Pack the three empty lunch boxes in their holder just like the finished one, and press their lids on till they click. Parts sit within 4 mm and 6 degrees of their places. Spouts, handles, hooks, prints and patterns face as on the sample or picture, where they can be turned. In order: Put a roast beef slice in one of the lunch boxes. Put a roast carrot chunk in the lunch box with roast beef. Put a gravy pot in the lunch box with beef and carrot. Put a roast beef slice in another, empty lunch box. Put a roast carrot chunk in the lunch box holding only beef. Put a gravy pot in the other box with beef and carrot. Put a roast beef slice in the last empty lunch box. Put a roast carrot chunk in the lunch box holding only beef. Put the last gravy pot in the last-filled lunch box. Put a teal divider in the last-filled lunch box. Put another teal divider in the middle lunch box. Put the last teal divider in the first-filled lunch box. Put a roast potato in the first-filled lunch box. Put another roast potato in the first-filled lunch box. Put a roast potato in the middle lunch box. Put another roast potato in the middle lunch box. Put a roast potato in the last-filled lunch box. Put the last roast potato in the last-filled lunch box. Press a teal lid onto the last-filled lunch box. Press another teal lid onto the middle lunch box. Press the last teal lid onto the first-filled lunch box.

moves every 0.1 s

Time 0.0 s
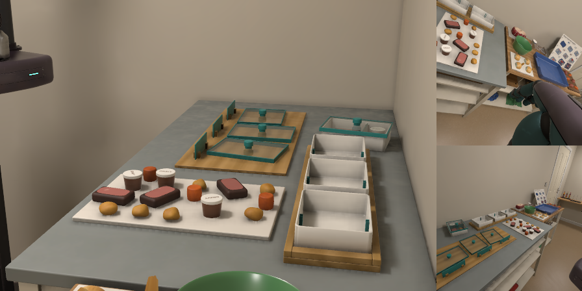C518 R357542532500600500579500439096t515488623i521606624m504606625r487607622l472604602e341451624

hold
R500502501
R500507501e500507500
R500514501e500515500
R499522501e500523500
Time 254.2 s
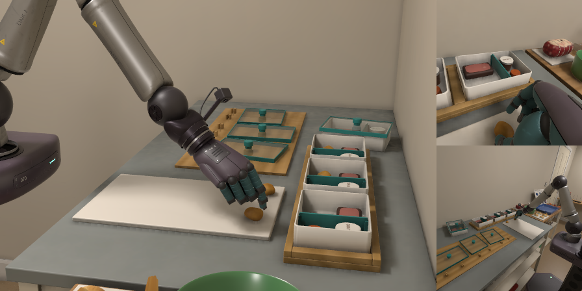C518 R514608507543588518553491415022t515521624i515573626m506543574r490540566l479539560e424498543

R499518499
R499515500t500506500i500494500
Rt500501500i500498500
R499504500t500505499i500494499m500500499r500500499l500500499
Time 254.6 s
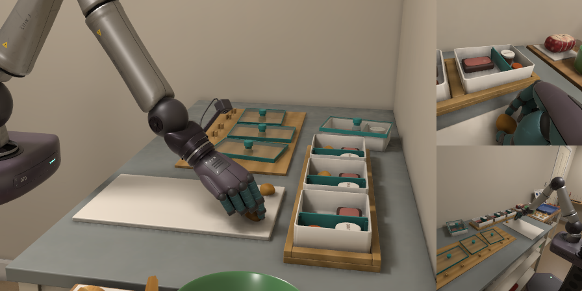C518 R514613507543588518553492415014t515526625i516568626m506543574r490540566l479539560e427500541

Ri500495499m500500497r500500497l500500497
hold
Rm500500497r500500497
Rm500500497r500501498l500501498
hold
Rr500501499
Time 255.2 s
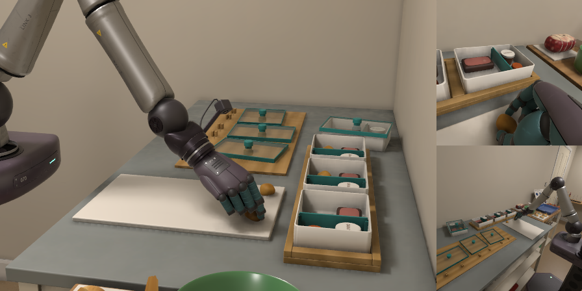C518 R514613507543588518553492415013t515527624i515567626m507543569r490540562l478540556e427500540

R499494500
R499483500
R501473499501498500500
R503469499502495501500
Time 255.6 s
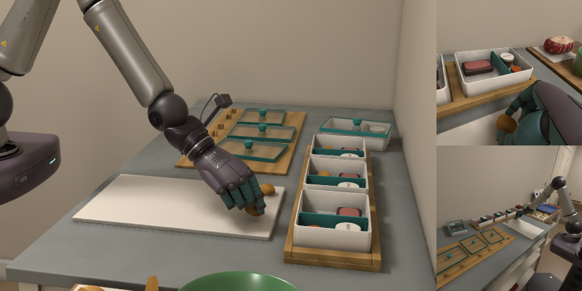C518 R514609507543588519553492416013t515527624i515567626m507543568r490541561l478540555e425498542

R507471498503490503500
R512475498505484504500
R515477496506480505500
R517478495506478505500t500505499i500495499r500500499
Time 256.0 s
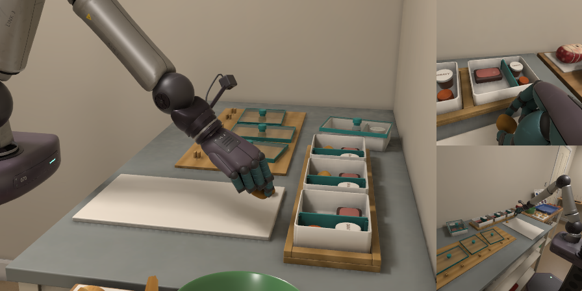C518 R517601507536589529565498424013t515527624i515567626m507543568r490541561l478540555e418496530

R518482495505477505500m500501499l501500499
R518488497505476505500
R519493497503475503500i501495499
R519496497502475501500t501505499
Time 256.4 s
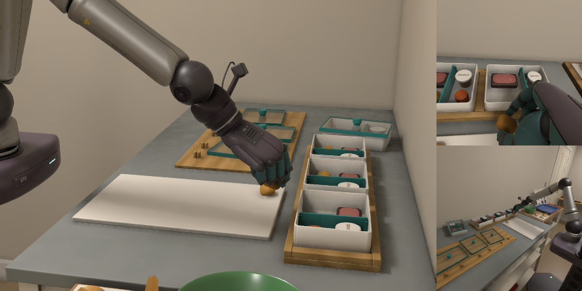C518 R523597506520589541583507445013t515527624i515566625m507544568r490541560l479540554e416501511

R518497498500475498500
R518498498499476496500
R518499498499476495500
R518499499499476495500
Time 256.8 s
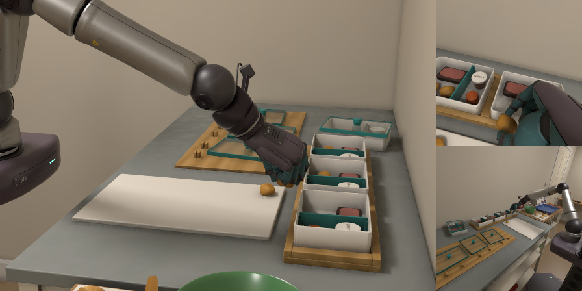C518 R529596506510589545596504471013t515527624i515566626m507544567r490541560l479540554e418512498

R518499499500475496500
R518499499500475496500
R519500499500475496500
R519500500500476495500
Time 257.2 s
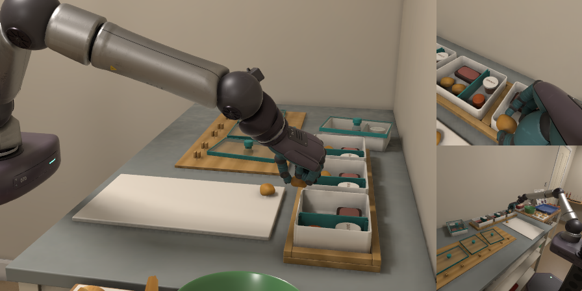C518 R536596505501589546600499500013t515527624i515566626m507544567r490541560l479540554e424525490

R518500500500476495500
R518499500501476495500
R517499499501477496500
R516500500501479497500
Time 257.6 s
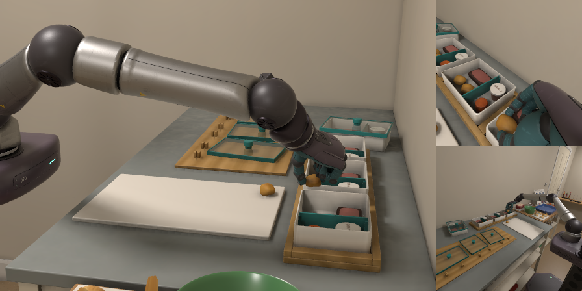C518 R542596505492589545596494528013t515527624i515566626m507544567r490541560l479540554e435540489

R512505500501483497500
R508513501501487498500
R504522500501492499500
R501528500
